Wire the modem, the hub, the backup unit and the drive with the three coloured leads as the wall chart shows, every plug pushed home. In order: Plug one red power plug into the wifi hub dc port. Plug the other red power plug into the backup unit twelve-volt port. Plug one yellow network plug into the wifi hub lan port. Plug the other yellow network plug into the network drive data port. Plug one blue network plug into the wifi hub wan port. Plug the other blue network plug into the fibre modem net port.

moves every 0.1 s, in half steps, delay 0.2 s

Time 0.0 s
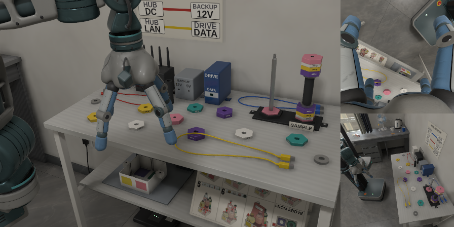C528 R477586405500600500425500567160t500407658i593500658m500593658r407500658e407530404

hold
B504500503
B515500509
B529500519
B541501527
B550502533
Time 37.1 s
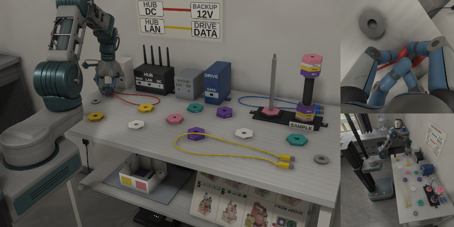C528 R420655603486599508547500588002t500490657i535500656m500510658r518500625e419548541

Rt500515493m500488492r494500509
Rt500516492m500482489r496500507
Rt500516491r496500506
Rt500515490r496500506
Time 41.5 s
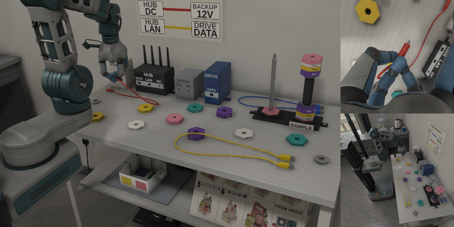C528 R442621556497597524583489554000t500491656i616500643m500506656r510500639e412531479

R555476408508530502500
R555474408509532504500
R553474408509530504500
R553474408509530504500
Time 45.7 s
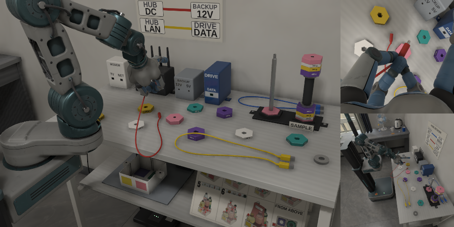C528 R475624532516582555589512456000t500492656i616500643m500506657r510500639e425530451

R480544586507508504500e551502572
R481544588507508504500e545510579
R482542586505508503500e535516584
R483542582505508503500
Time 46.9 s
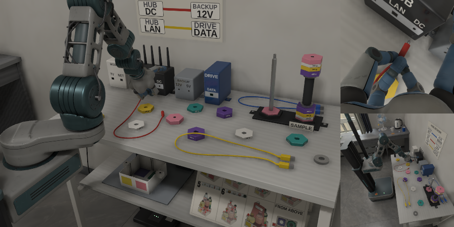C528 R468648578517577561581523447000t500492656i616500643m500506657r510500639e442539496

R501502504
hold
hold
hold
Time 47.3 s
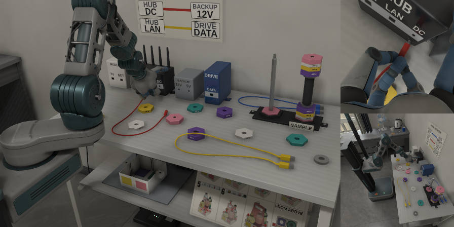C528 R469649582518577561581524446000t500492656i616500643m500506657r510500639e443542501

hold
hold
hold
hold
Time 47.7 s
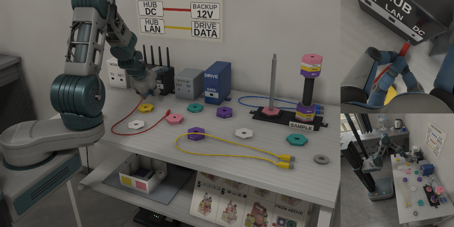C528 R469649582518577561581524446000t500492656i616500643m500506657r510500639e443542501

hold
hold
hold
hold
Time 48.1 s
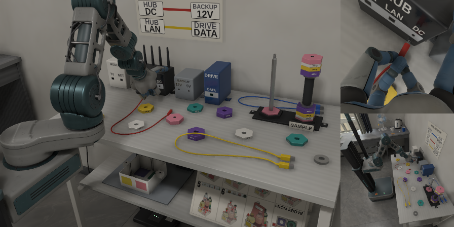C528 R469649582518577561581524446000t500492656i616500643m500506657r510500639e443542501

hold
hold
R503502505
R508504510
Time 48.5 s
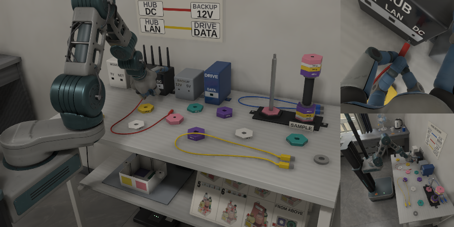C528 R469649582518577561581524446000t500492656i616500643m500506657r510500639e443542501

R509506513
R508506510
hold
R501500502t500504499i508500494m500500497r495500506
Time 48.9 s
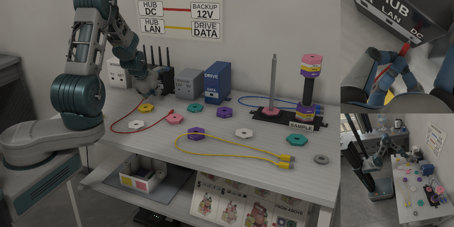C528 R471650584518577561581524446000t500492656i617500643m500506657r510500639e444543503

Rt500505499m500502498r494500507
Rt500507499m500503499r493500508
Rt500508498i504500497m500498497r491500509
Rt500509496i501500499m500493495r488500510
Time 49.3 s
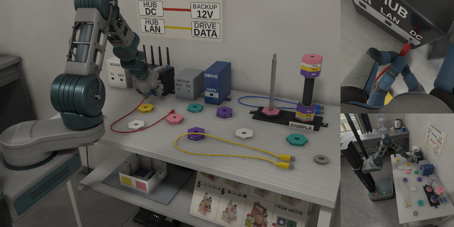C528 R471650585518577561581524446000t500493657i623500638m500509656r511500640e444543503

Rt500508494m500487493r485500511
hold
R500502502t500499498m500493498r496500503
R501502504t500500497m500490497r492500506
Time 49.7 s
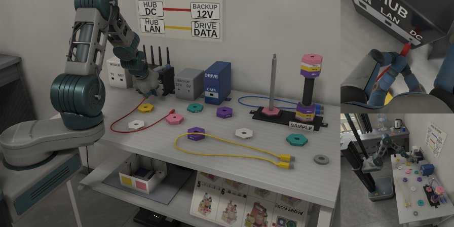C528 R471650585518577561581524446000t500494657i625500637m500510656r511500640e444543503

R503500505m500490497r489500509
R503500505t500503496m500488496r485500511
R504500507t500505497m500486493r483500512
Rt500508497m500485490
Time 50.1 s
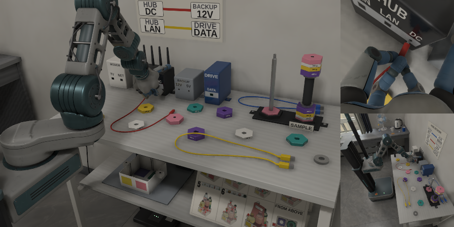C528 R471651585518577561581524446000t500491656i625500637m500508657r510500640e445543504

hold
R502498509
Rt500503500m500498497r497500504
Rt500504499r494500507
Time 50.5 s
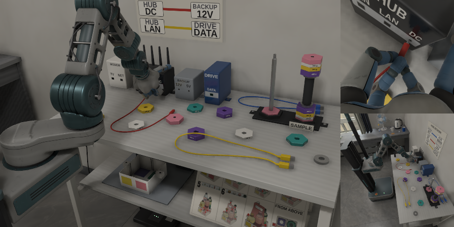C528 R471651585518577561581524446000t500492656i625500637m500507657r510500639e445544504

R503500505t500506499m500497496
R499500498t500507497m500494495r493500508
R497498495t500508496m500490493r491500509
R496498493498500500500t500508495m500485491r488500510
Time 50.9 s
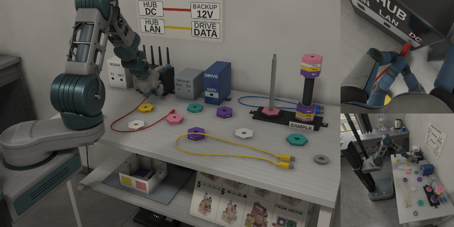C528 R471651586518577561581524446000t500493657i625500637m500510657r510500640e445544504

R499498496
R502496500
R503496505t500500498m500494498r496500503
R504498507m500491497r493500506
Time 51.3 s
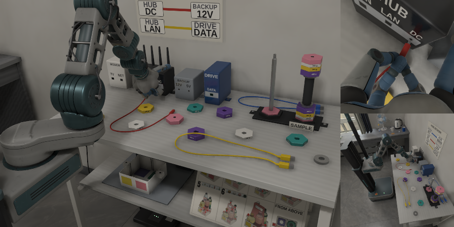C528 R471650585518577561581523446000t500494657i625500637m500510656r510500640e444543503

R504498507t500501497m500488496r489500508
R503498507t500503497m500487494r486500511
Rt500506497m500484492r483500512
Rt500509497m500484490
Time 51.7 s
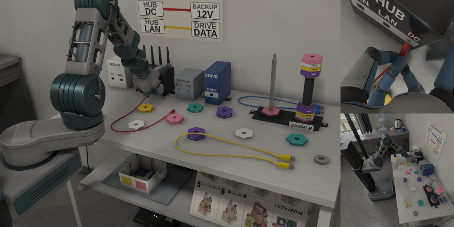C528 R472650585518578560581523446000t500491656i625500637m500508657r510500640e445543504

hold
Rt500506498m500497496r495500506
Rt500509496r494500507
Rt500512493m500497496
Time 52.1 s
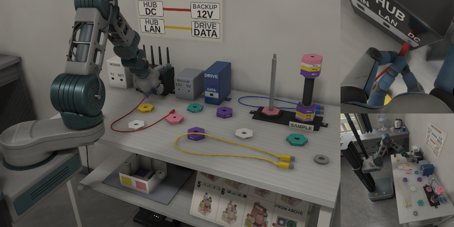C528 R472650585518578560581523446000t500492657i625500637m500508657r510500640e444543504

Rt500514491m500492494r491500508
Rt500514490m500487491r488500510
Rt500514490m500482489r485500512
hold
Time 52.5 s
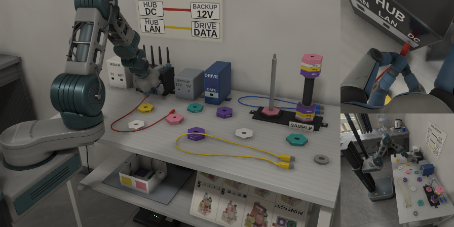C528 R472650586518577561581523446000t500495655i625500637m500510656r511500640e444543504

Rt500501500m500493497r495500505
Rm500487494r491500508
Rm500486493r487500511
Rt500504497m500484491r484500512
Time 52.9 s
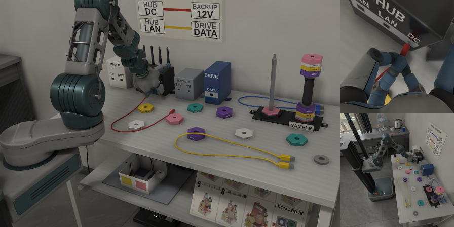C528 R472650586518577561581523446000t500494656i625500637m500510656r511500640e444543504

Rt500506496m500482489r483500512
Rt500508494
R501498504t500509493
R499494504
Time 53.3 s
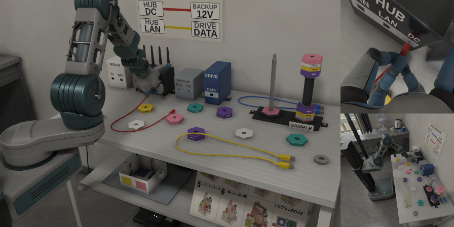C528 R472650586518577561581523446000t500493656i625500637m500509656r511500640e444543504

R501492506
R502494511t500503500m500493495r494500507
R505494514t500505500m500489492r490500509
R508494516t500507499m500486491r488500510
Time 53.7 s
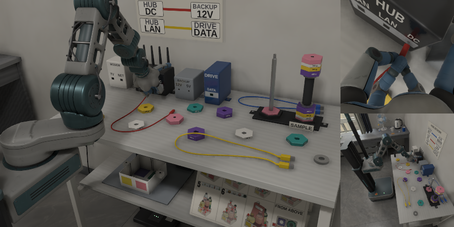C528 R472649586518578560581523446000t500493655i625500637m500508656r511500639e444543504

R510496519t500509497m500482488r485500511
R511496521t500509495r483500512
R511494521t500510493
hold
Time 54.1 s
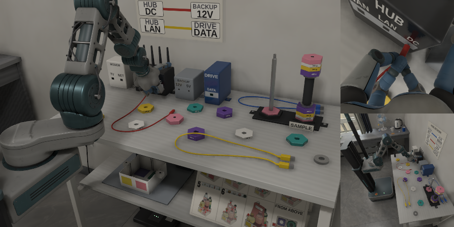C528 R472649587518578560581523446000t500495657i625500637m500509656r511500640e444543505

R511494513
hold
hold
R506496508
R503498503
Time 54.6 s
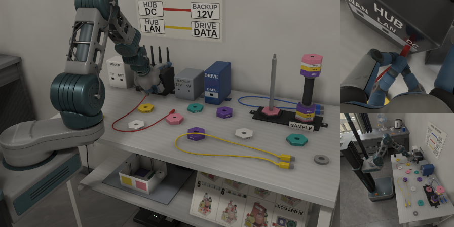C528 R472649588517578560581523446000t500495656i625500637m500509656r511500639e445543505

R501500502
hold
hold
hold
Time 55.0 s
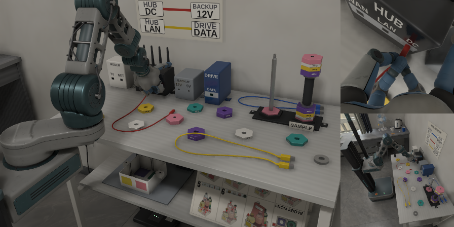C528 R472649588518578560581523446000t500495656i625500637m500509656r511500639e444543505

Rt500488499m500508500r507500491
R501496504
Rt500488498m500508500
R500500500t500486500m500508500r504500495
Rt500493502m500508499
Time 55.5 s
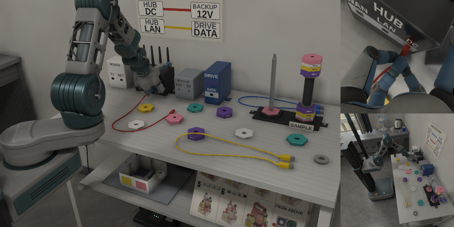C528 R472649588518577561581523446006t500487655i625500637m500512655r514500635e444543505

Rt500496503m500508501
Ri501500499m500505502r500500499
Rt500500501
hold
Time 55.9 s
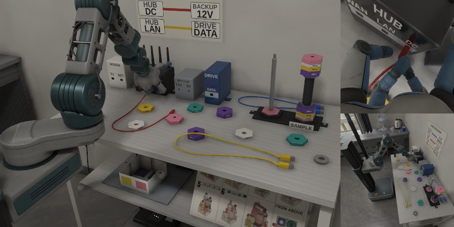C528 R472649588518577561581523446026t500476656i625500637m500522655r518500630e444543505

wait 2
R498486489
R493472478
R487466466
R485468461
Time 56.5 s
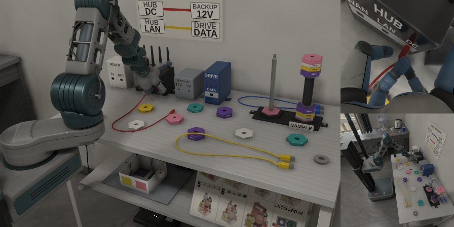C528 R472648587518577561581523446029t500476657i625500636m500524657r518500629e444543504

R481468452
R483470442496498501500
R497478442487496501500
R514488448479494501500
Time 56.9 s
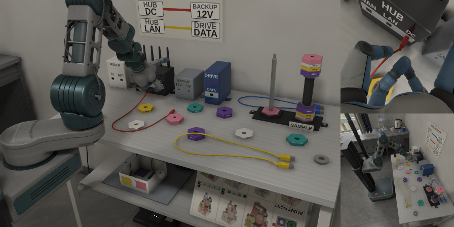C528 R469641579518577561581523446029t500476657i625500636m500524657r518500629e441537493

R530496452473490502500
R542500454469488503500
R547500456467488502500
R543500459470488503500
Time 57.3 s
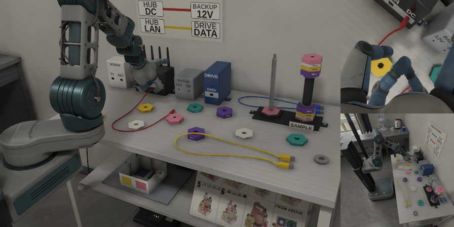C528 R471638567516585551584516448029t500476657i625500636m500524657r518500629e440534485

R525502473481494502500
R511502490
R502500500498500500500
hold
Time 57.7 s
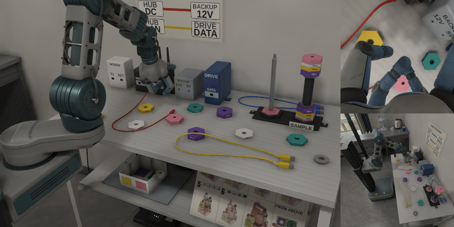C528 R479638558511593534587507452029t500476657i625500636m500524657r518500629e444535485

Rt500501501i494500505m500498501r502500494
Ri483500513r501500494
Rt500501500i482500513m500498500r500500496
Ri481500513
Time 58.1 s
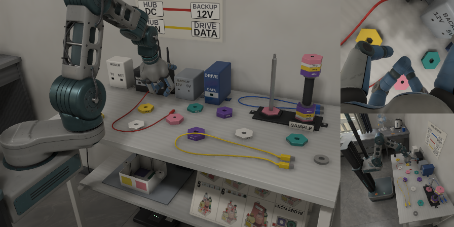C528 R480638558511594534587507452028t500477658i623500638m500524658r519500627e444535485

Ri480500511
Ri480500510
Ri479500508
Ri479500507
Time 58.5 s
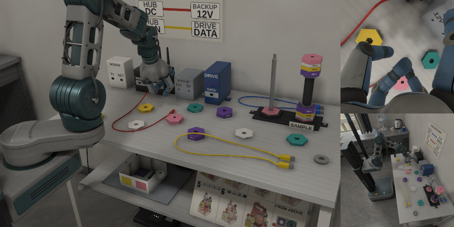C528 R480638558511594534587507452025t500478657i603500652m500522657r518500624e444535485

Ri478500505
Ri478500504
Ri478500503
Ri481500501
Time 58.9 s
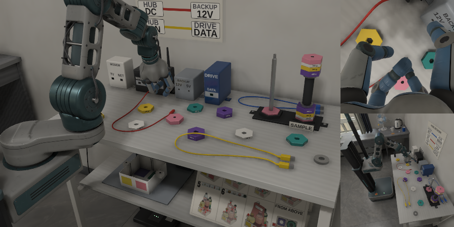C528 R480638558511594534587507452025t500478657i579500662m500522657r518500624e444535485

Ri485500499
R503502497498498500500i489500499
R519512480487494501500i491500498
R537522464476490505500i492500498
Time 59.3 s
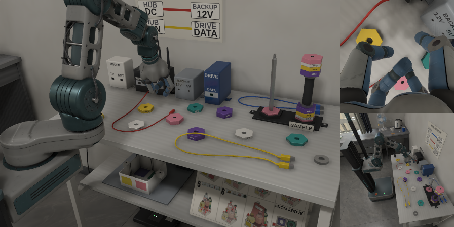C528 R480638558511594534587507452025t500478657i555500664m500522657r518500624e444535485

R542528463474490504500i493500497
R536530468479492503500i493500497
R524534477485494503500i493500497
R518534484491496502500i493500497
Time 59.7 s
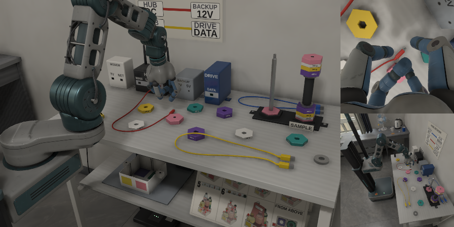C528 R487643551507598519590502457025t500478657i544500661m500522657r518500625e450538490

R508522492496498501500
hold
hold
hold
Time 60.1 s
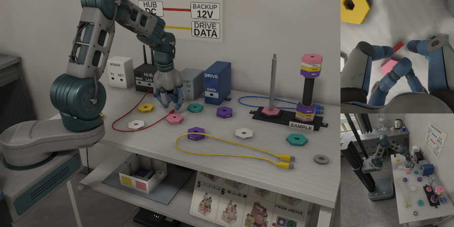C528 R490649548505599514591501459025t500478657i538500658m500522657r518500625e452540493

R493502503498518501500
R485502505495538505500
R482504506494546507500e495504513
R483504504495546505500
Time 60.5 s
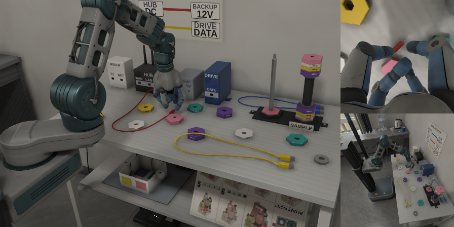C528 R490649548506599513589501455025t500478657i537500658m500522657r518500625e452540493

R483504502495544505500
R482504506495544505500
R485504505495544503500
R483504504495542503500
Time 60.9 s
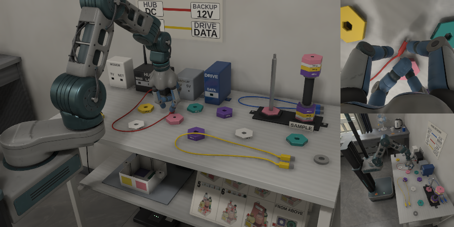C528 R485650549505600507569502427025t500478657i537500658m500522657r518500625e450541497

R487508503495532503500
R493512503498518501500
R499512504500508500500
R501510504
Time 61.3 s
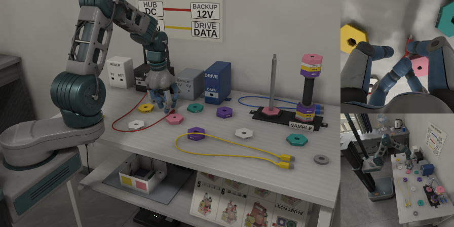C528 R482651549503600502544500410025t500478657i537500658m500522657r518500625e449541501

R506506510
R509502514
R508502516i502500500
R507498514i503500501
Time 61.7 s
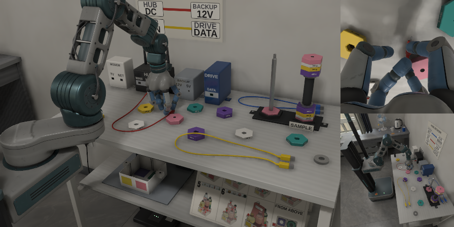C528 R482653550504600502541500409025t500478657i536500657m500522657r518500625e450542502

R504490507500498500500i504500501
R504482501500494500500i501500500
R505484497502482499500
R509490496505470497500i498500499
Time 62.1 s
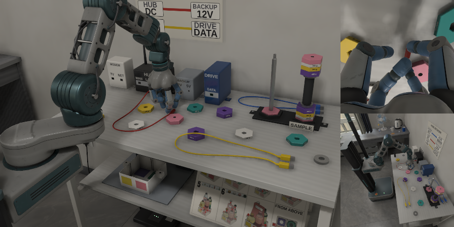C528 R484652553503600502541500409026t500478657i538500658m500522657r518500625e450543504

R512496493505462495500i499500500
R513498491506456493500
R513500491508454494500
R514500491508456494500
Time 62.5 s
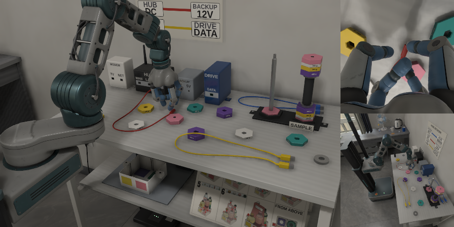C528 R486650552505600505559501419026t500478657i537500657m500522657r518500624e450542501

R514500491506456493500
R512498493504458493500
R507498496503474495500
hold
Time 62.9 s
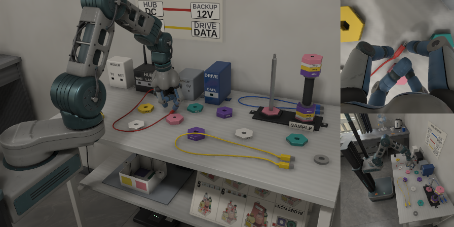C528 R489650551507599512582501443026t500478657i537500657m500522657r518500624e451541496

hold
Rm500494500
R500500498
hold
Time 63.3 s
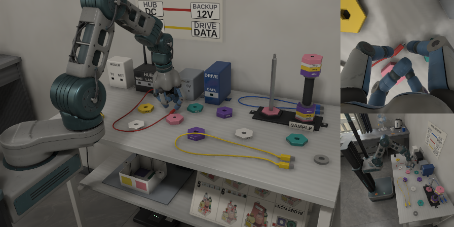C528 R490650550508599515589500453026t500478657i537500657m500522657r518500624e452541495

Rm500497500
hold
hold
hold
hold
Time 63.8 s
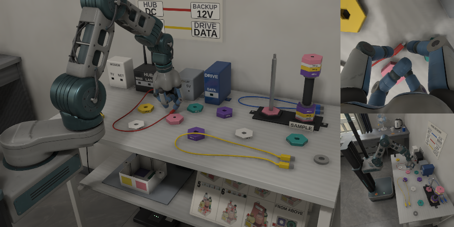C528 R490650550508599515588500453019t500478657i537500657m500516657r518500625e452541494

hold
R497504497
R493510496500502500500
R491510494500504500500
R491510494500504500500
R492510492500504500500
R493510494e501506494
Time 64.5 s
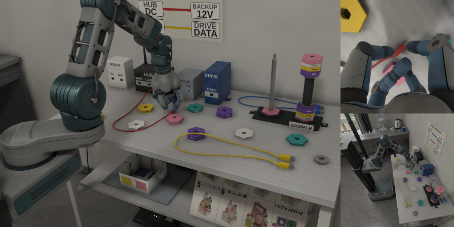C528 R489651549508599514588500452019t500478657i537500657m500516657r518500624e451541495

R495506497
hold
hold
R500506500
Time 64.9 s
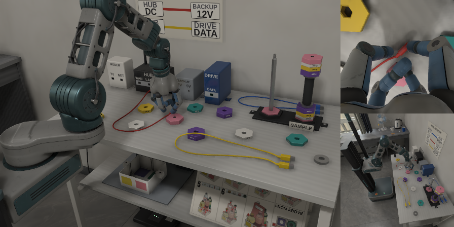C528 R487653548509599514587500450019t500478657i537500657m500516657r518500624e451541494

R502510500
R501510502
R503508503m500503501
R503506503m500504502
